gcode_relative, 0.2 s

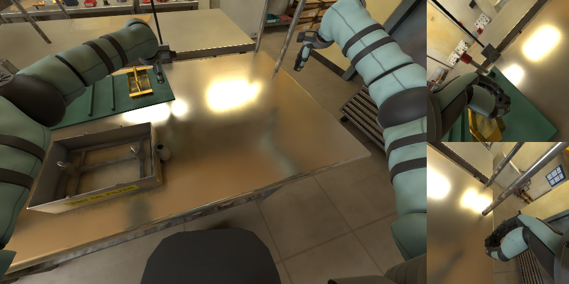R 726 -387 992, 0 0 -100, 95 -31 0, 22, tips 13 21 104, 20 56 105, 6 55 105. L 744 173 943, 0 0 -100, -97 -26 0, 23, tips 13 -22 104, 20 -57 105, 5 -57 105. Base. Camera 182 -6 1286, 56 -5 -83, -6 -100 1

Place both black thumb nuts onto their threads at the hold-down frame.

T1 G91 G1 X0.0 Y0.0 Z0.0 A0.0 B0.0 C0.0 S7.8
T2 G91 G1 X1.6 Y-1.7 Z30.9 A0.0 B0.0 C-0.9 S8.0
